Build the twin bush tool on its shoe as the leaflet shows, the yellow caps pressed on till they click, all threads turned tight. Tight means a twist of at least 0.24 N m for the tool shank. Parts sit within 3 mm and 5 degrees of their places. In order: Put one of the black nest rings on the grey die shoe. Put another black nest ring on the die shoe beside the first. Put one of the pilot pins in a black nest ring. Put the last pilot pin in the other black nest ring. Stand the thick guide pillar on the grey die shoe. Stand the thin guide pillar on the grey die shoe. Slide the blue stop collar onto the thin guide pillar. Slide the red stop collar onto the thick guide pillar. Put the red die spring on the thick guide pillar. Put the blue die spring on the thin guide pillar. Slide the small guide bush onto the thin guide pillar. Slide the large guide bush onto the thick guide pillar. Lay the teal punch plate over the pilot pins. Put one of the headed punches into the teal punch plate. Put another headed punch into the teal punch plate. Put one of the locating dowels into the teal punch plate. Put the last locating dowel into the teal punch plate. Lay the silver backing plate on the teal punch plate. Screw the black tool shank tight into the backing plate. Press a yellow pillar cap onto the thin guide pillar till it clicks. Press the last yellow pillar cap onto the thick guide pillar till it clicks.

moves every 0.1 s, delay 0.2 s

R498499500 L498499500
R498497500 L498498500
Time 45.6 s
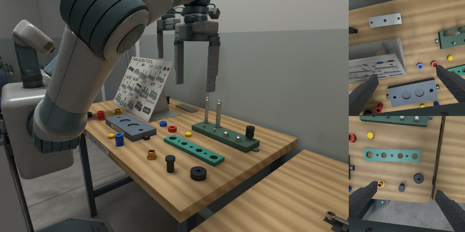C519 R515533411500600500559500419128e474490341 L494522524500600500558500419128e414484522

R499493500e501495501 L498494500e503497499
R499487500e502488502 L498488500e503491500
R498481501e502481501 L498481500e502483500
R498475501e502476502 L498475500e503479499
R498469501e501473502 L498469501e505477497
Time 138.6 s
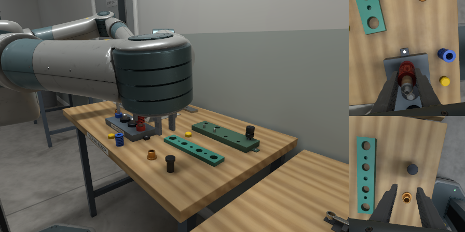C519 R493569411500600500423500437042e493510327 L464580470500600500423500437035e418482535

hold
hold
L499500500500500500513
hold
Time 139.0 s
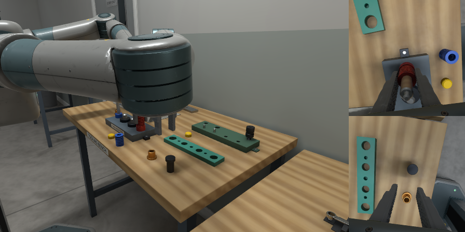C519 R493569411500600500423500437042e493510327 L464582470500600500423500437035e419484535

hold
hold
L498497501
L498490501
L498479500
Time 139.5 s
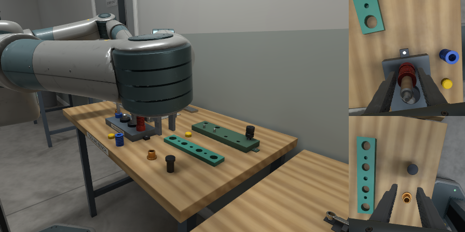C519 R493569411500600500423500437042e493510327 L464583470500600500423500436048e419484535

L498462499
L496448497e490471500
L493440494e488465498
L487443487e489466495
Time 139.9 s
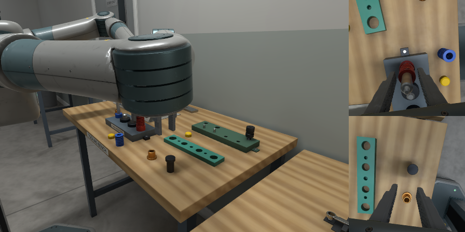C519 R493569412500600500423500437042e493510327 L464577470500600500423500437048e418481535

L478464477e495475490
L470490467e503486485
L468519465e511501483
L471538468e517513482
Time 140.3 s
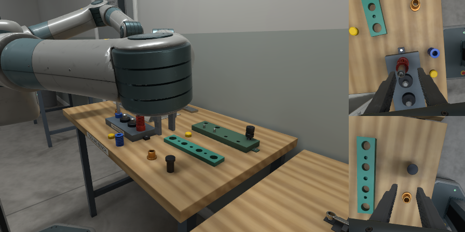C519 R493569411500600500423500437042e493510327 L461559466500600500423500436048e414469534

L475550473e520522482
L477551476499501500500e520525482
L481544480
L485532485
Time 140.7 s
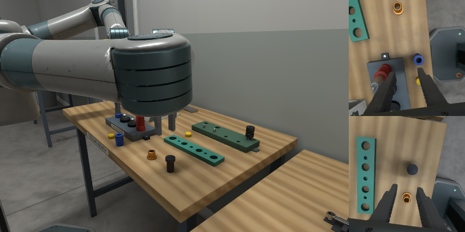C519 R493569411500600500423500437042e493510327 L451568455500600501423500437048e419471527

L491518491
hold
hold
hold
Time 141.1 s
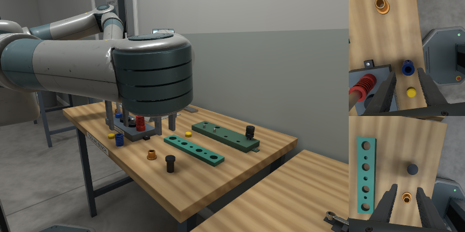C519 R493569411500600500423500437042e493510327 L446581449500600500422500437048e423477523

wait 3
L499499499
hold
hold
L499499500
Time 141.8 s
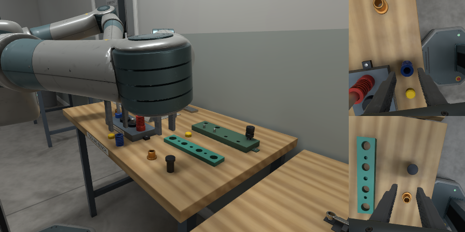C519 R493569412500600500423500437042e493510327 L446582449500600500422500437048e423477522

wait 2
L499506500
L499514500500499500500
L499524500
L498530500
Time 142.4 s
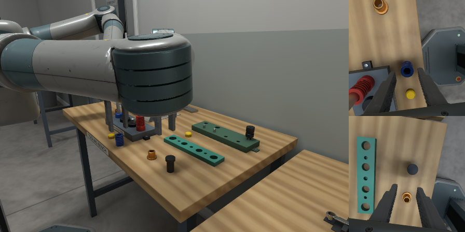C519 R493569411500600500423500437042e493510327 L446583449500600500422500437048e424478522

L498529500
L498522500
L499513500
hold
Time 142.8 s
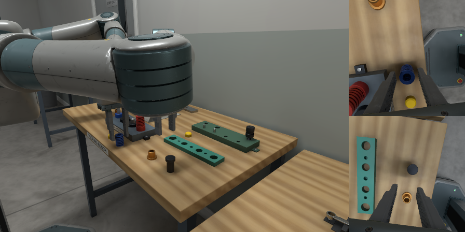C519 R493569411500600500423500437042e493510327 L446592449500600500423500436048e426484521

hold
L498499500500500499460
L498499500500500499460
L498499500500500500460
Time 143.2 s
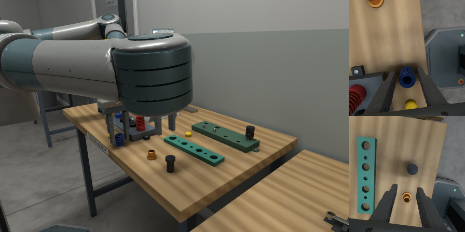C519 R493569411500600500423500437042e493510327 L446595449500600500423500436048e427486521

L499499501500500500490
L499499501500500500490e500498499
L499499501500500500490
hold
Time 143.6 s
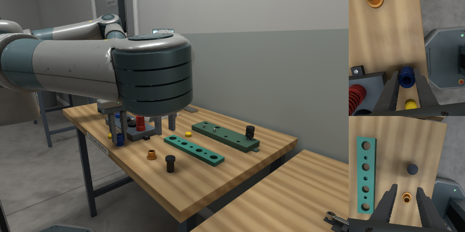C519 R493569411500600500423500437042e493510327 L446595449500600500423500436031e427486521

hold
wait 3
L498489502
L497479507
L493468522
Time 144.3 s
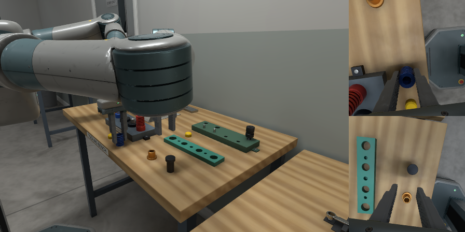C519 R493569411500600500423500437042e493510327 L446595449500600500423500436031e427486521

L489462537
L487460548
L486460553e460472548
L485461554e458474544
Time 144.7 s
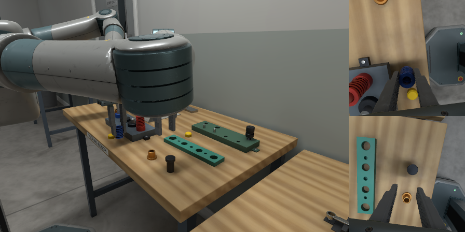C519 R493569411500600500423500437042e493510327 L445586455500600500423500437031e422480527

L485461554e454476544
L485461554e452480543
L485461555e450483541
L485462555e448485539
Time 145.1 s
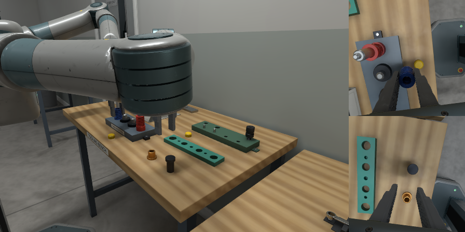C519 R493569412500600500423500437042e493510327 L440573473500600499423500437031e408470543

L485462555e447487536
L485466556e447492533
L485472555e449497531
L487485549e458503526
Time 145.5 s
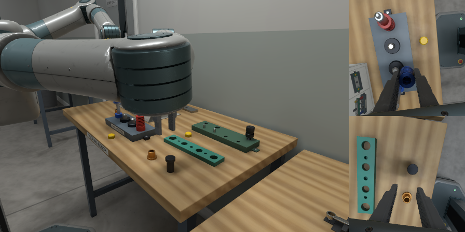C519 R493569412500600500423500437042e493510327 L436560491500600499423500437031e389465557

L489496538
L493502523
hold
hold
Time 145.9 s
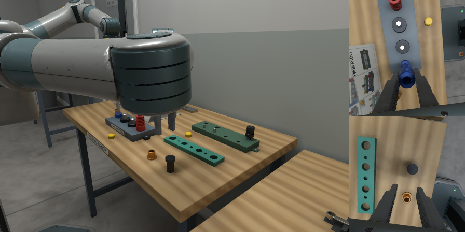C519 R493569412500600500423500437042e493510327 L432554508500600499423500437031e374464567

hold
hold
hold
L499502500
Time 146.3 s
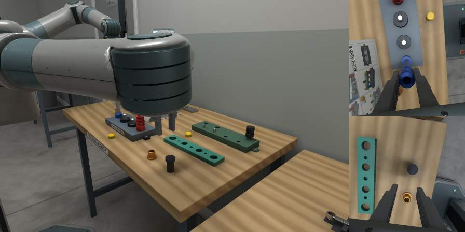C519 R493569411500600500423500437042e493510327 L431554511500600500423500437031e372465568

L499505500
L499508499
L499510500
L499513500
L499518500
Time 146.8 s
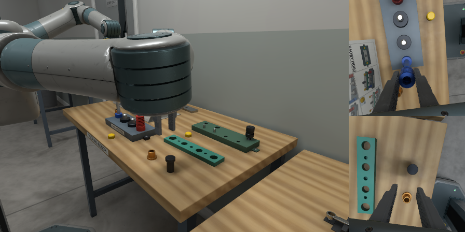C519 R493569412500600500423500437042e493510327 L431556511500600500423500436031e373466568

L499526500
L499535500e512519502
L499540500
L498542500
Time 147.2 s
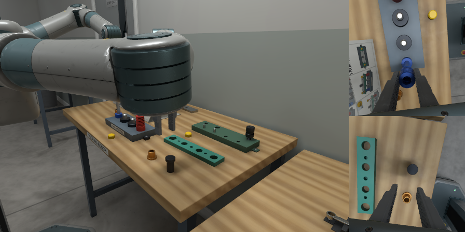C519 R493569411500600500423500437042e493510327 L431562511500600500423500436031e375470569

L498537500
L498531500
L498521500
L498513500
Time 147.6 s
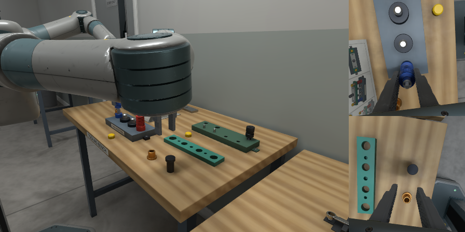C519 R493569412500600500423500437042e493510327 L431576511500600500423500436031e379477570

L499506500
L499502500
hold
hold
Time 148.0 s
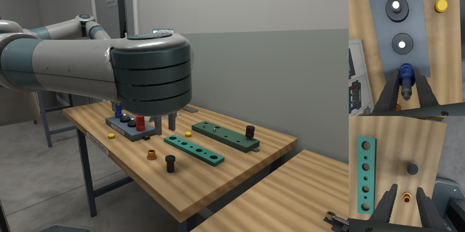C519 R493569412500600500423500437042e493510327 L431582510500600500423500436031e381482570

L499499500
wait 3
R495503503 L499499500500500500513
R490509508
R483520515
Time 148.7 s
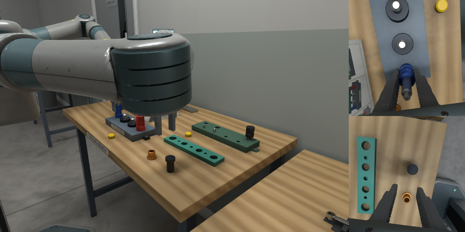C519 R493569412500600500423500437042e493510327 L431582510500600500423500436031e381482570

R477528520 L499498501
R474533524 L499490501
R472534525 L499479501
R477528521 L498460501
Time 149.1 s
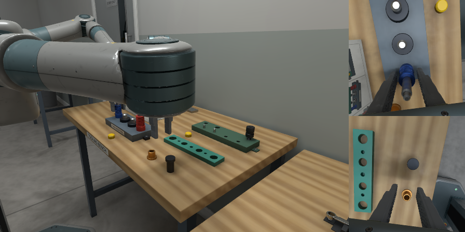C519 R489574415500600500423500437042e495512331 L431582510500600500423500436044e381482570

R482520515 L497447504
R490510508 L496440513e472468501
R494504503 L495444524
L493462541
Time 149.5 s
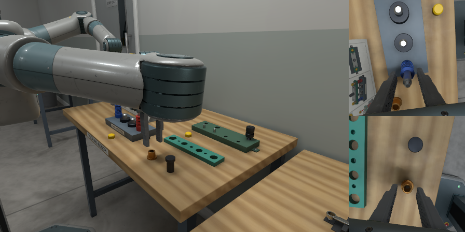C519 R482585423500600500423500437042e499518340 L431571511500600500423500436044e377476570

L491482554500500500503
R499499501 L489498564e457514521
L489505567e458518520
L489506567e460517517
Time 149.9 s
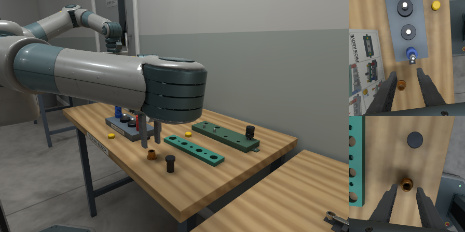C519 R480586423500600500423500437042e499519341 L430557522500600500423500437047e364470574

L489506567e464518514
L490505567e468516511
L490505565e472515509
L491505555e479513507
